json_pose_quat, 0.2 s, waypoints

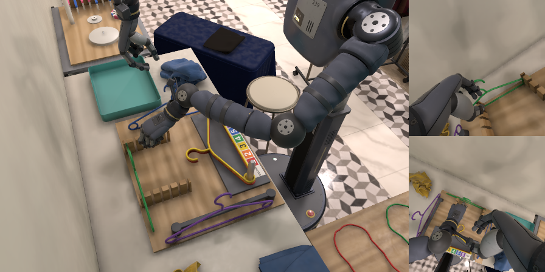R 612 -32 510, -59 24 -77, 77 -10 -62, 24, tips 14 27 124, 24 66 125, 7 67 125, -10 40 66, -21 39 60. L 655 39 240, 10 -2 -99, -99 -2 -10, 19, tips 15 -30 125, 23 -64 126, 6 -64 125, -10 -40 66, -21 -39 60. Base. Camera 752 750 1111, -23 -59 -77, -93 37 0
{"right": {"position": [0.612, -0.032, 0.510], "rotation": [0.298, -0.725, -0.600, 0.160], "gripper": 0.024, "thumb": [0.014, 0.027, 0.124], "index": [0.024, 0.066, 0.125], "middle": [0.007, 0.067, 0.125], "ring": [-0.010, 0.040, 0.066], "little": [-0.021, 0.039, 0.060]}, "left": {"position": [0.655, 0.039, 0.240], "rotation": [0.030, -0.713, 0.699, -0.043], "gripper": 0.019, "thumb": [0.015, -0.030, 0.125], "index": [0.023, -0.064, 0.126], "middle": [0.006, -0.064, 0.125], "ring": [-0.010, -0.040, 0.066], "little": [-0.021, -0.039, 0.060]}, "base": [0.000, 0.000, 0.000]}

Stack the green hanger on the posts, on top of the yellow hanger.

{"right": {"thumb": [0.015, 0.027, 0.124], "middle": [0.007, 0.066, 0.125]}, "left": {"position": [0.704, 0.044, 0.258], "rotation": [0.030, -0.709, 0.703, -0.044], "ring": [-0.010, -0.040, 0.067]}}
